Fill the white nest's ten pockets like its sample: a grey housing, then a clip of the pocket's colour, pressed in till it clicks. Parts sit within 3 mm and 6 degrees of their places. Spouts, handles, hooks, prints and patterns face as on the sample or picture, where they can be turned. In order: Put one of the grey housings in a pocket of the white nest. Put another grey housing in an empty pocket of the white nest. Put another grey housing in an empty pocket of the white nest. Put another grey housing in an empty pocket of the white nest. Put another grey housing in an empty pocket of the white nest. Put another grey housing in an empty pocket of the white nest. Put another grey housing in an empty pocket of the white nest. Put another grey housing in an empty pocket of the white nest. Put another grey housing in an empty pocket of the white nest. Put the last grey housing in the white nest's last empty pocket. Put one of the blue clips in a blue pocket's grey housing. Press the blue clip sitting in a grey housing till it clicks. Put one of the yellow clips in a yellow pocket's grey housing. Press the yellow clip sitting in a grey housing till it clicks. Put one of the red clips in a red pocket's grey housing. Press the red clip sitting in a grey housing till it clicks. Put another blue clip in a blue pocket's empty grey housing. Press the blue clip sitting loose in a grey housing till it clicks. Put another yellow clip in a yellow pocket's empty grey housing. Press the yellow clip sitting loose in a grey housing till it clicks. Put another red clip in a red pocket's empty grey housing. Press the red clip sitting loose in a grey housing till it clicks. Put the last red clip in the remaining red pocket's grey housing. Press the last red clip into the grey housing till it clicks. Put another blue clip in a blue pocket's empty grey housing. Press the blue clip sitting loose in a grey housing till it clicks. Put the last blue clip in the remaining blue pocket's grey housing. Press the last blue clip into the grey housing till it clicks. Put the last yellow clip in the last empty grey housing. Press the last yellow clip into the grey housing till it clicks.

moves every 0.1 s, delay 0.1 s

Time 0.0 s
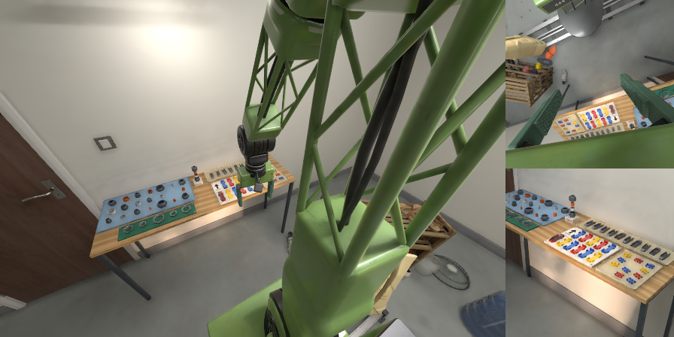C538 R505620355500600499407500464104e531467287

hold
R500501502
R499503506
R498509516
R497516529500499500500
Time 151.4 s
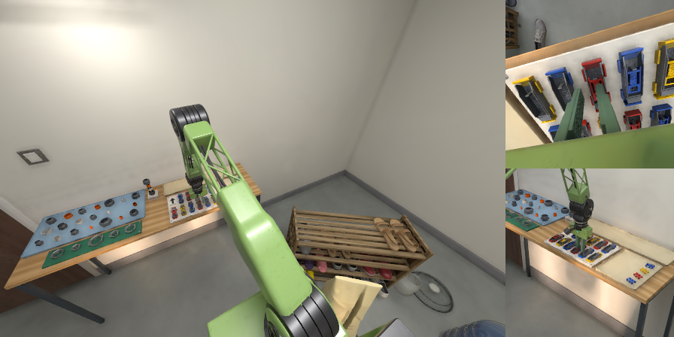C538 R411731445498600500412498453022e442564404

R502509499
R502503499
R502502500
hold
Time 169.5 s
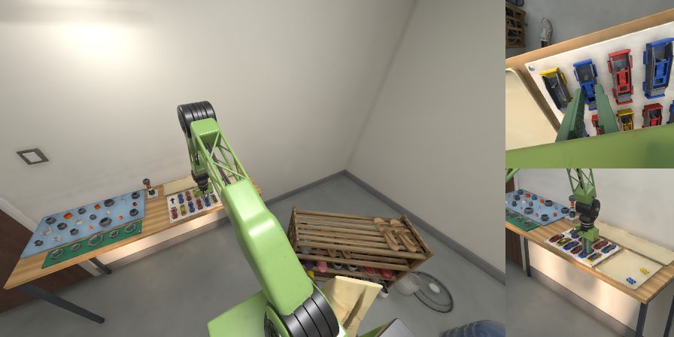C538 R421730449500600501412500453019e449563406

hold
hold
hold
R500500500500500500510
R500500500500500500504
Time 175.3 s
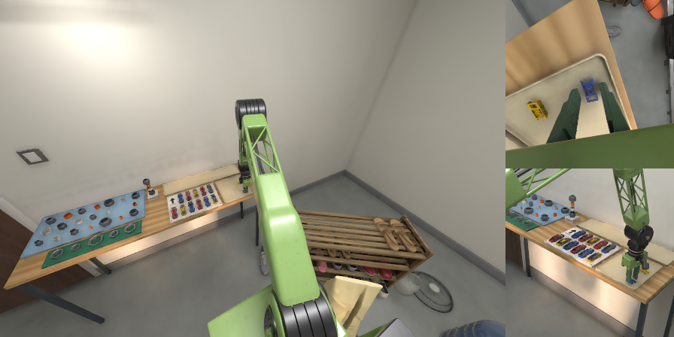C538 R488734478500600500531500405033e499566429

R499502500
hold
R499500500
hold
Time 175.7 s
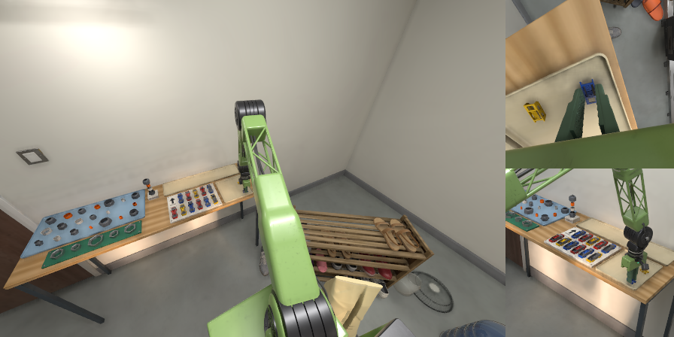C538 R487734478500600500531500405019e498566430

hold
R500500500500500500496
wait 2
R500495499
R499489499500501500500
R493478500500505500500
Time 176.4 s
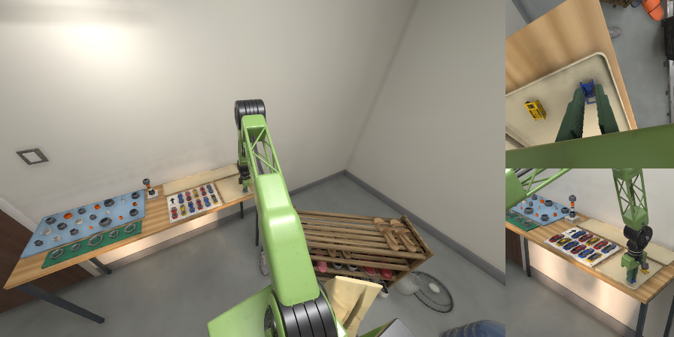C538 R487733478500600500531500405019e498566429

R484472501500510500500
R467476502500519500500
R453485503500527500500
R444495503500532500500
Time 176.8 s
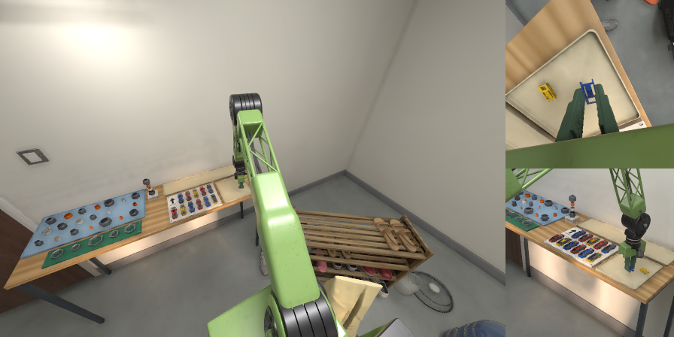C538 R477723478500600500511500401019e494559425

R443498503500533501500
R443500503500534501500
R442501504500535500500
R440500503500535500500
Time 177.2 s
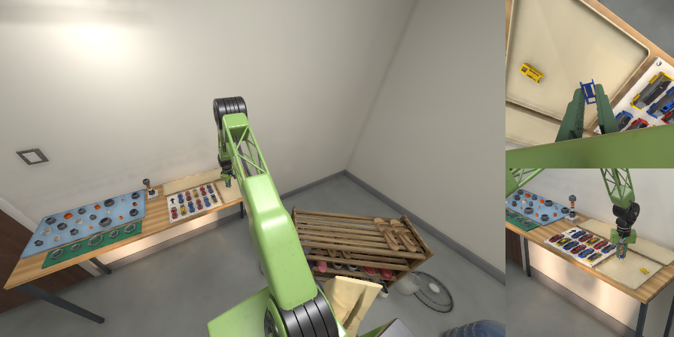C538 R450722479501600500456500410019e474563420

R440500503501535501500
R443502503501534501500
R448504503500532501500
R460506503500524500500
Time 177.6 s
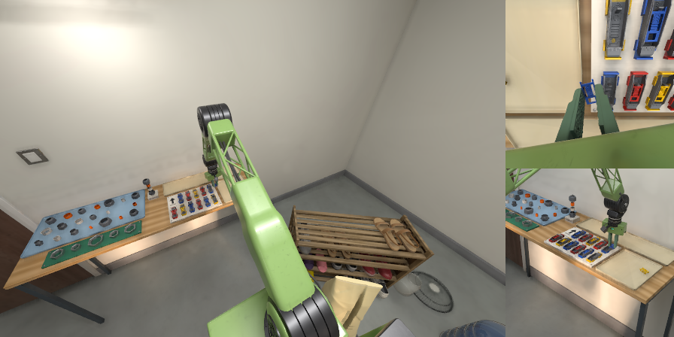C538 R426723480500600500419500442019e460569416

R476509501500514500500
R490508501500507501500
R497505500
hold
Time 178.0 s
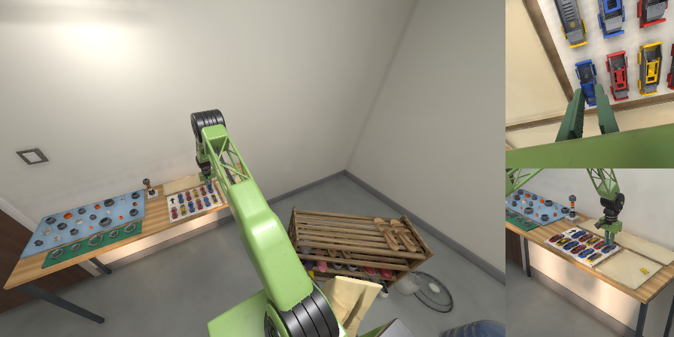C538 R419726481500600500411500454019e455573416

hold
hold
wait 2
R500502501
R500504502
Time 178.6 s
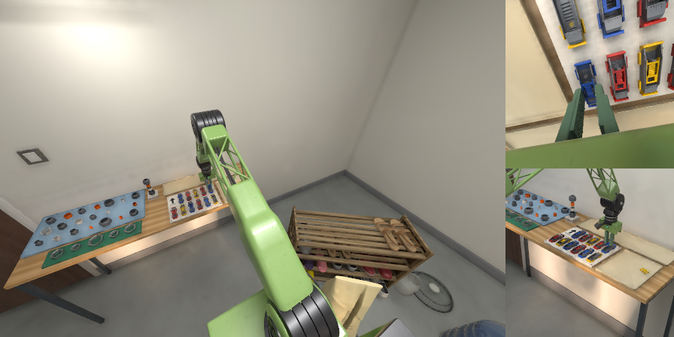C538 R419726480500600500411500453019e456573416

R500506501
R501505500
R501503500
R501501501
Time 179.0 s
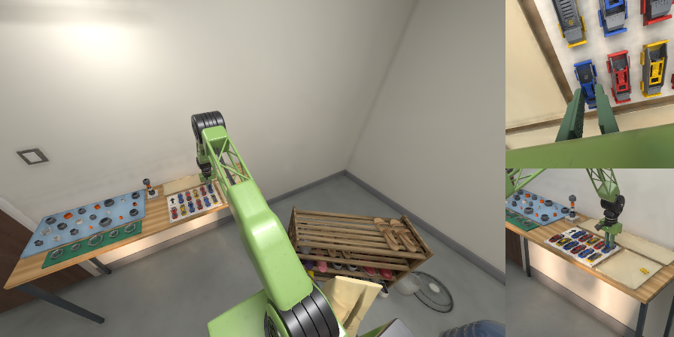C538 R419728481500600500412500453019e455575417

R501502501
R500503500
R499504500
R499503500
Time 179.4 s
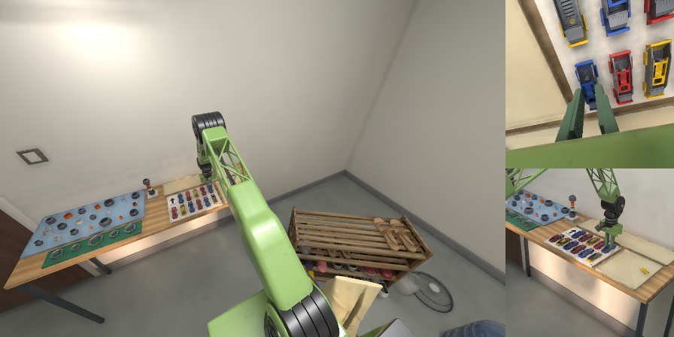C538 R419729481500600500411500453019e455576417

hold
hold
hold
R500500500500500500510
R500500500500500500504
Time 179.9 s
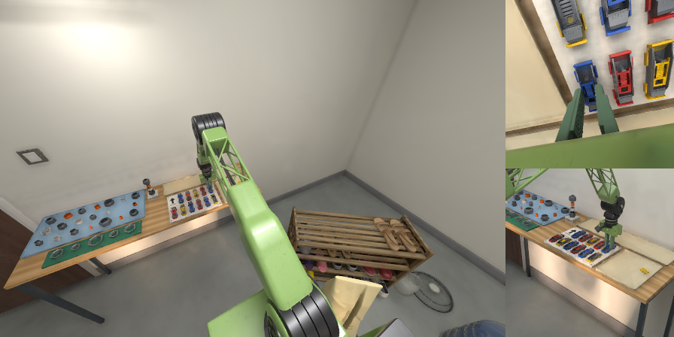C538 R419730481500600500411500453019e455577417

hold
hold
hold
R501498500
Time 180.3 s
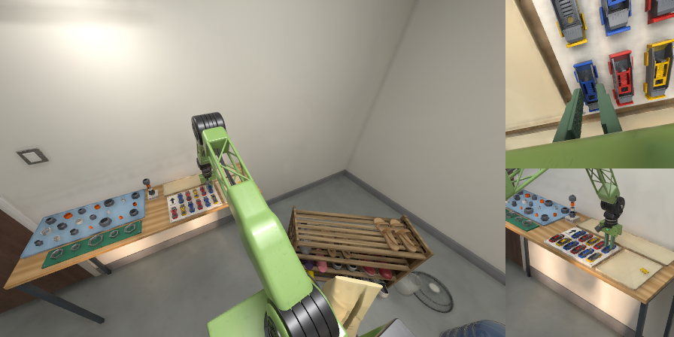C538 R419730481500600500411500453023e455577417

R503498502
R507498504
R508500505
R506501504
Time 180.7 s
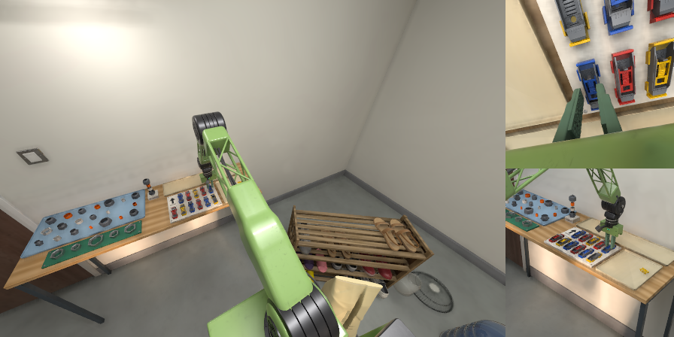C538 R421729482500600500412500453023e457576418

R503503502
R502506501
R501507500
R501506498
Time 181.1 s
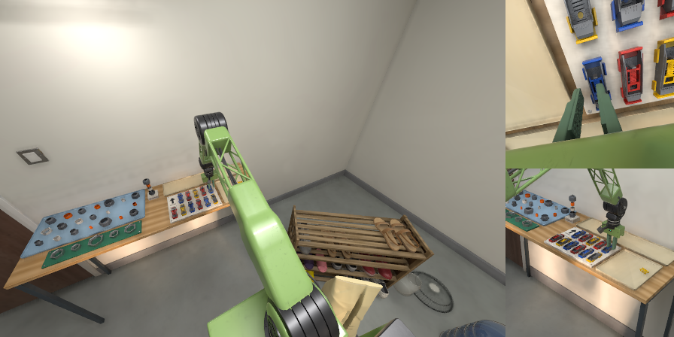C538 R422730483500600500411500453023e457577419

R501509498
R501515498500500499500
R501517499
hold
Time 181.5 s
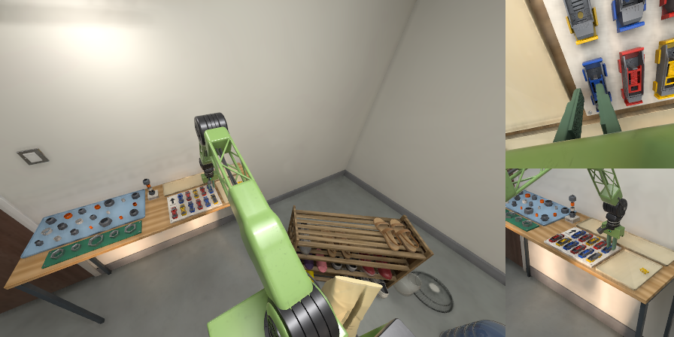C538 R422731483499600500411499454021e457578420

R502512499
R502505499
R501502499
R501501499
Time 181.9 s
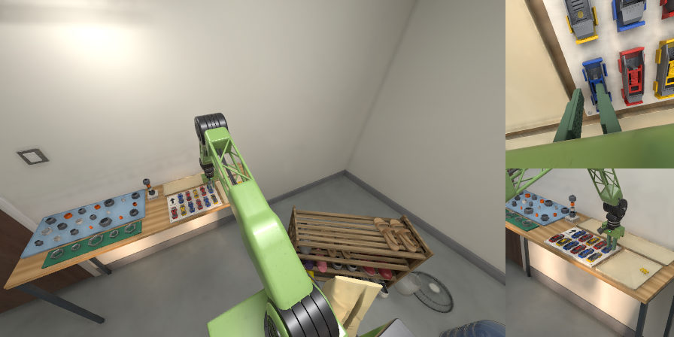C538 R422731483499600500411499454023e457577419

hold
hold
R500498500
R502493500500501500500
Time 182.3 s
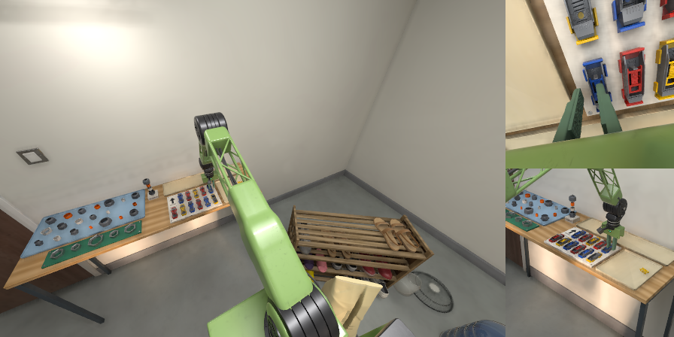C538 R423731483500600500411500454023e457577419

R507487502500507500500
R515483505500515500510
R528488510500527500500
R539495514500538500500
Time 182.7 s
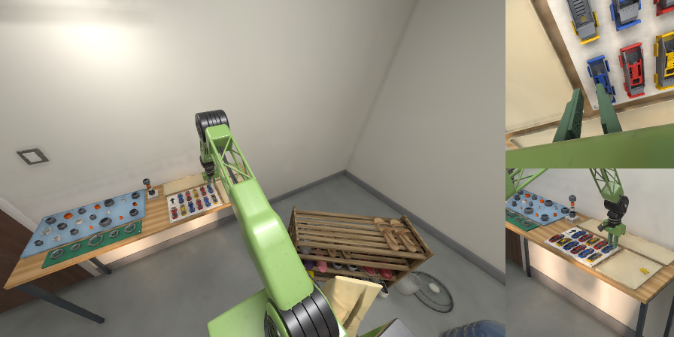C538 R426726484500600500407500463024e460573418

R546500516500544500500
R548500517500547500500
R549499517500548500500
R548500517500548500500
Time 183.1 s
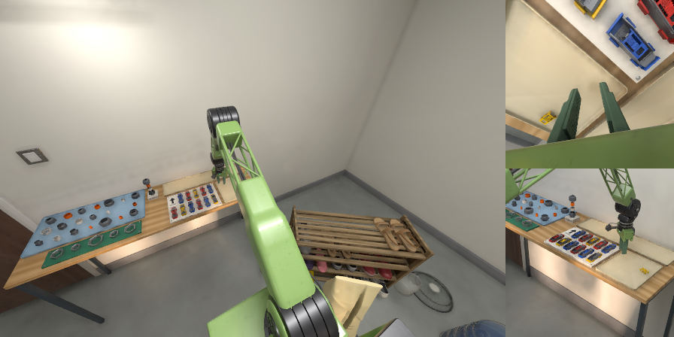C538 R446725491500600500405500533033e476571425

R548500517500548500500
R547501517500547500500
R543504515500542500500
R536507513500535500500
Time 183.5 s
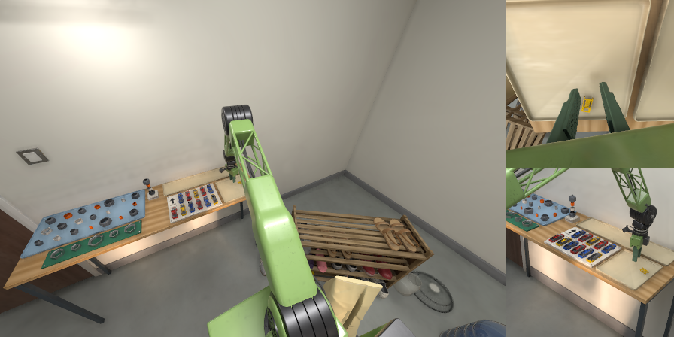C538 R466725499500600500448500586033e489572430

R523510508500523500500
R512511504500511500500
R503509501500504499500
R500505500
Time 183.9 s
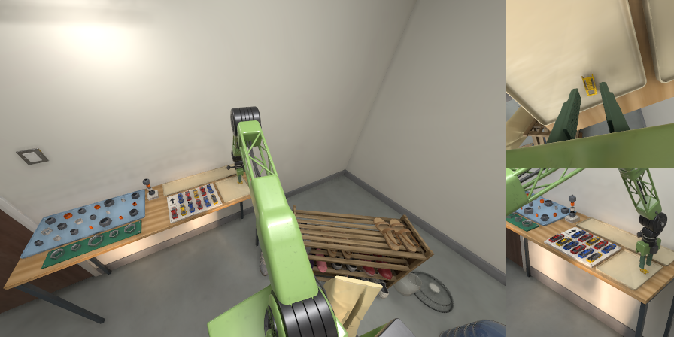C538 R475729502500600500475500597033e493575432

R499502500
hold
hold
hold
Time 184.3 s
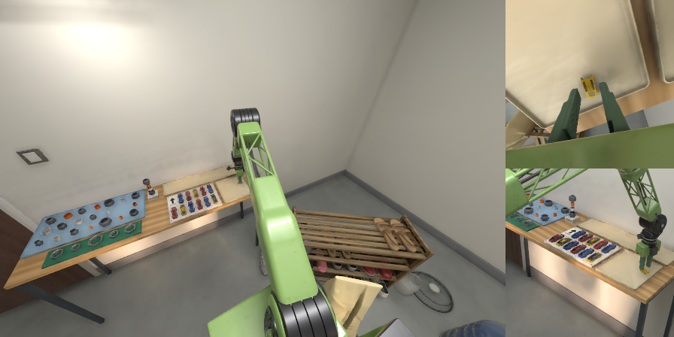C538 R475730502501600500475500597033e493576433

R500501500
R500504500501499501500
R500508500
R500510499
R500509500
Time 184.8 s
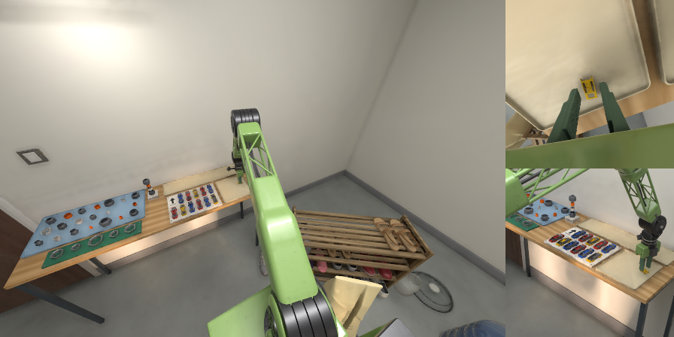C538 R475732502500600501475499597033e493578433

R500506500500500500482
R501503500
R501501500
hold
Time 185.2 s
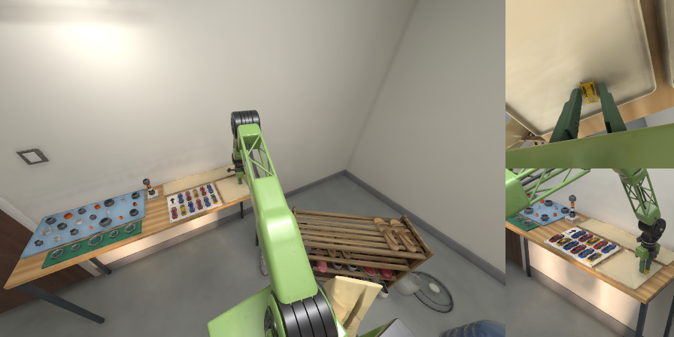C538 R475734502500600501475499597019e493579434

hold
hold
R500500500500500500496
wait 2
R500496500
R499490499500499500500
R496480496500495500500
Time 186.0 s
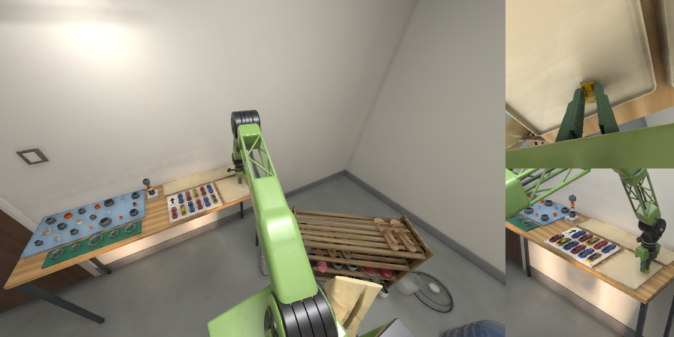C538 R475734502500600501475499597019e493578433

R491473490500489500500
R480475478500476500500
R470484467500464499500
R463493461500456499500
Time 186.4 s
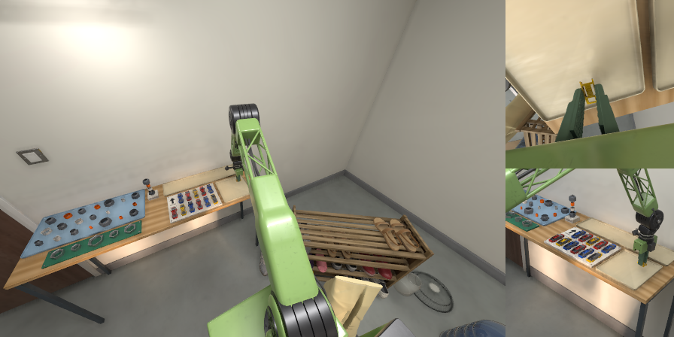C538 R469724495499600501451499587019e488567427

R460497458499453499500
R459499457499452500500
R459501456500452500500
R459500456500451500500
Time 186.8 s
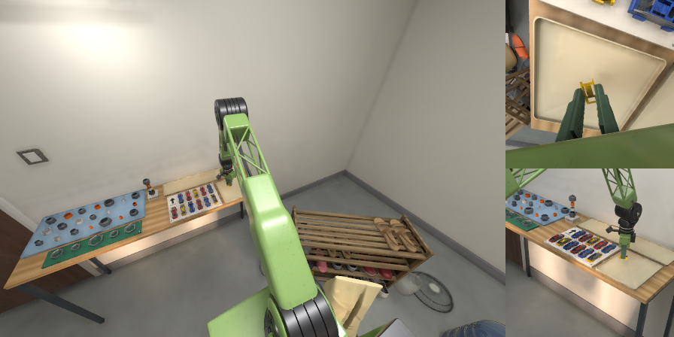C538 R453722477500600501406500535019e474560419

R459500457500452500500
R463503461499457500500
R469506467499463499500
R480507479500475500500
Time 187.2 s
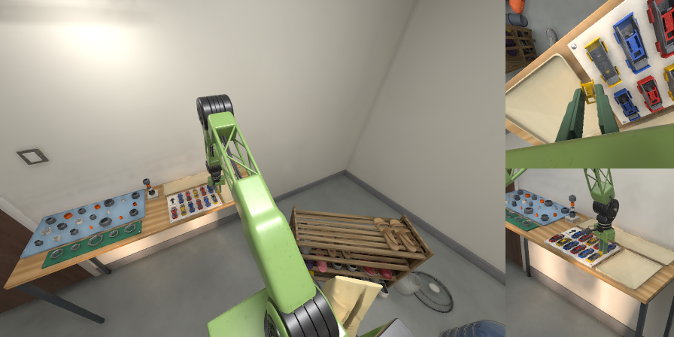C538 R437723459500600500405500470019e461558411

R490508489500487500500
R497506496
R499504499
R500502500
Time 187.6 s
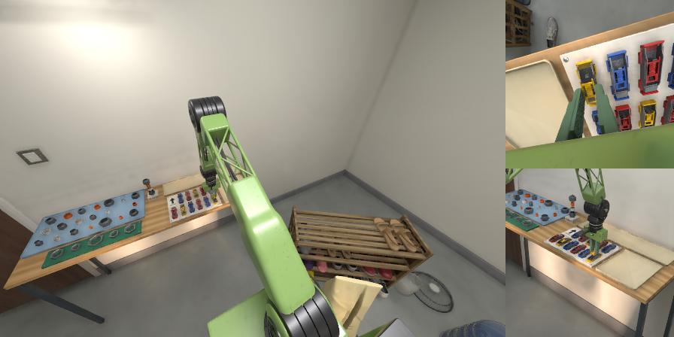C538 R433726455500600500412500453019e458559410

hold
hold
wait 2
R500501501
R500503501
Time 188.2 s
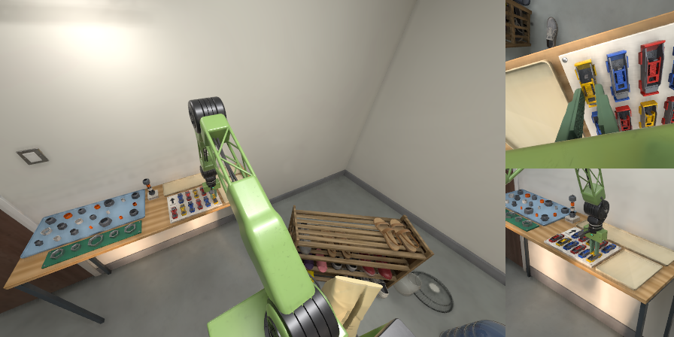C538 R433726455500600500411500454019e458559410

R500505500
R500505500
R501503501
hold
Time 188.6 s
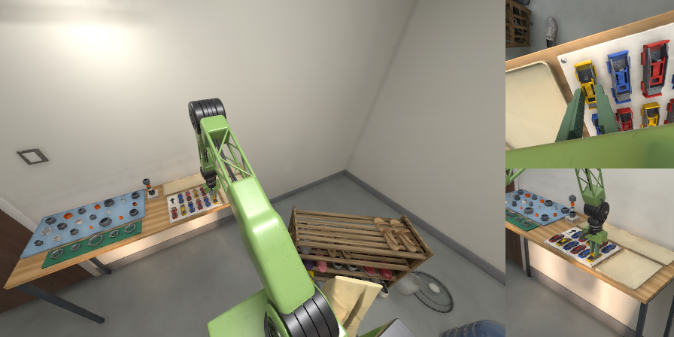C538 R433728455500600500411500454019e458561411

R500502500
R499503500
R499504500
R500503500
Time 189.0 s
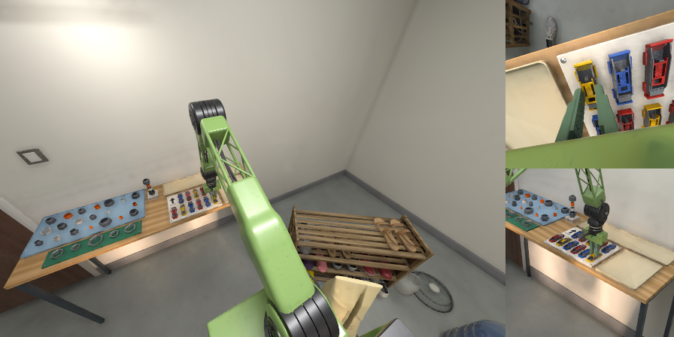C538 R433729455500600500411500454019e458562411

hold
hold
hold
R500500500500500500510
R500500500500500500504
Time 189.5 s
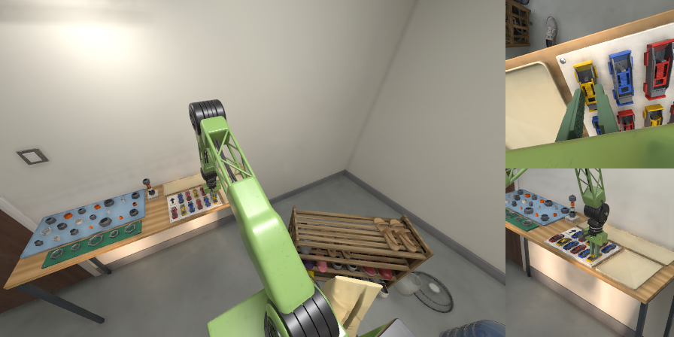C538 R433730455500600500411500454019e458562411

hold
hold
R500500500
R501498500
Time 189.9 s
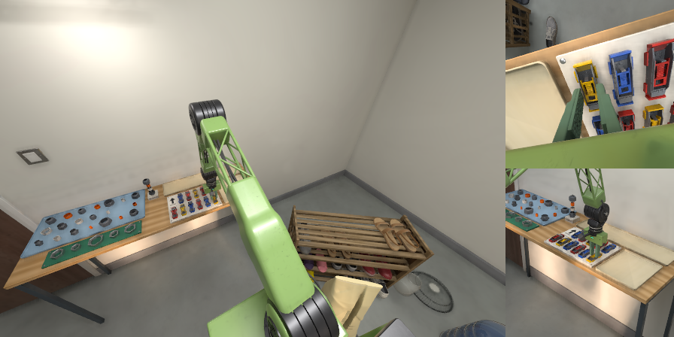C538 R433730455500600500411500454023e458562411

R503498502
R506499504
R508500505
R506501504
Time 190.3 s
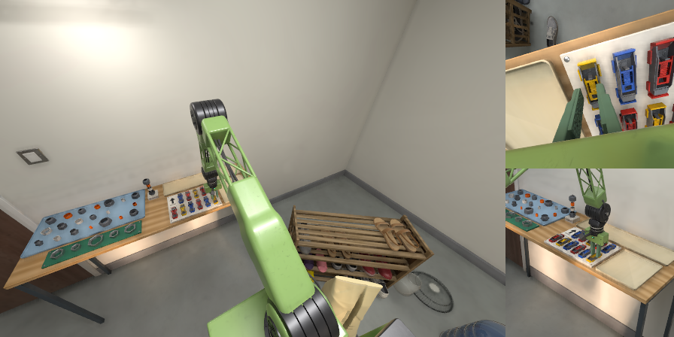C538 R435729457500600500411500454023e459562412

R503503503
R501506501
R501507500
R501506498
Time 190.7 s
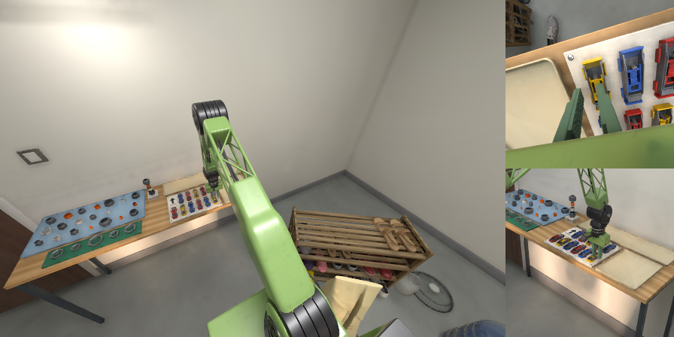C538 R436731457500600500411500454023e460563413

R502509498
R502515498
R502517498
hold
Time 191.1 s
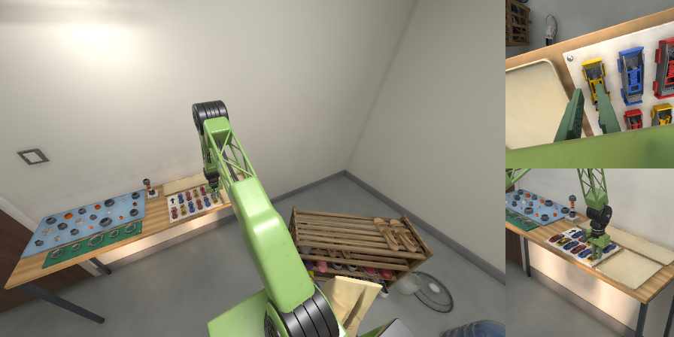C538 R435731458499600501411499454022e460563414

R502512499
R502505499
R502502499
R501502499
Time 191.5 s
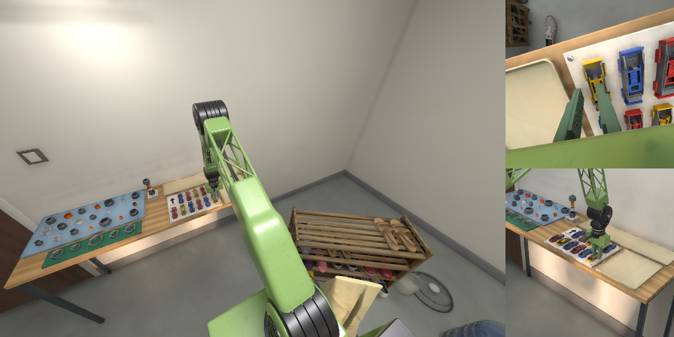C538 R436731457499600500411499454023e460563413

hold
hold
R501499500
R500495499
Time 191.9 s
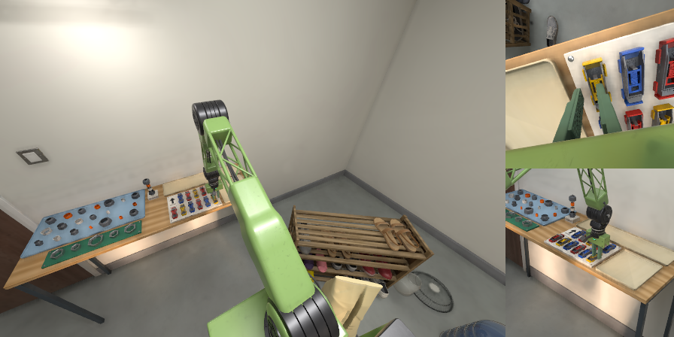C538 R436731457500600500411500454023e460563413

R495483497
R488471493500500500540
R477462486500500500540
R469460480500500500540
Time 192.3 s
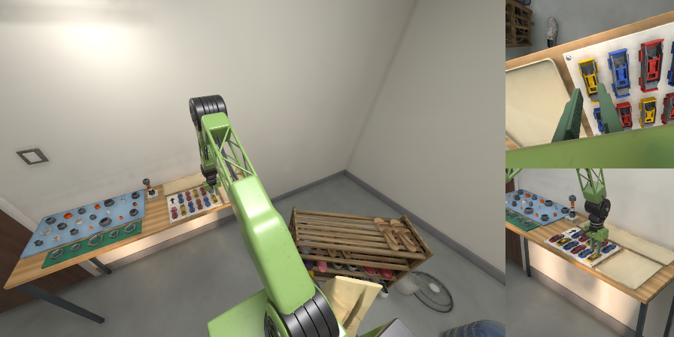C538 R431720454500600500411500454036e458554407

R468460481500500500540
R475462485500500500540
R486473491499500500540
R494484496
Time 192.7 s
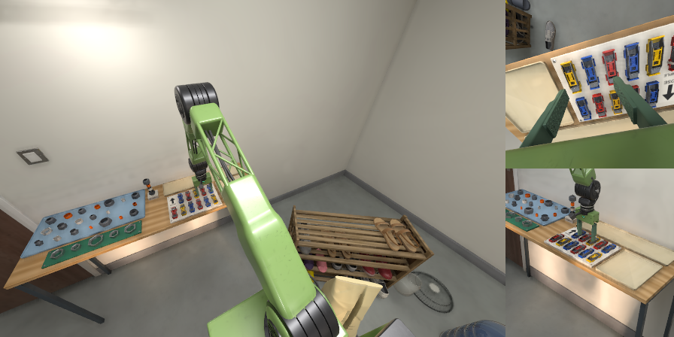C538 R421705447500600500411500454093e454543397

R498493500
hold
hold
hold
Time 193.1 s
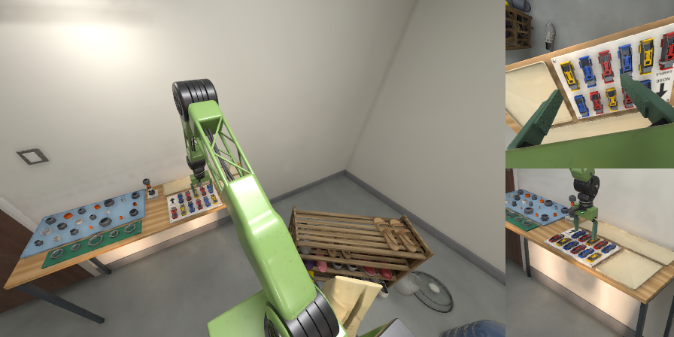C538 R420703447500600500411500454104e455542395

hold
hold
hold
hold
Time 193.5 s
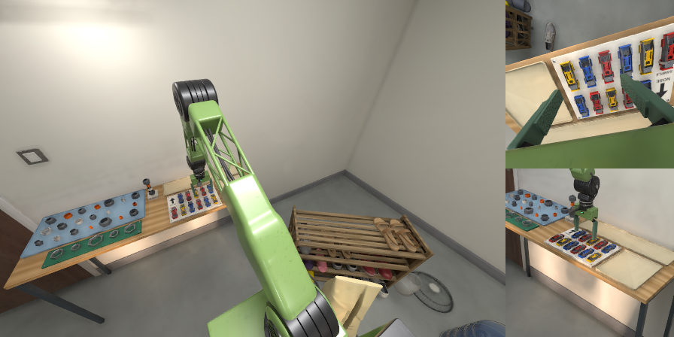C538 R420703447500600500411500454104e455542395

hold
hold
hold
hold
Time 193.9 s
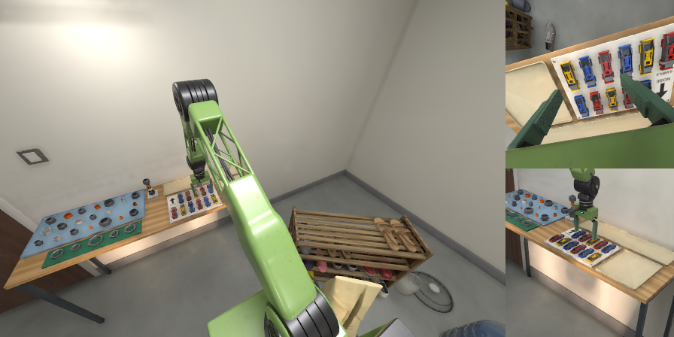C538 R420703447500600500411500454104e455542395

done
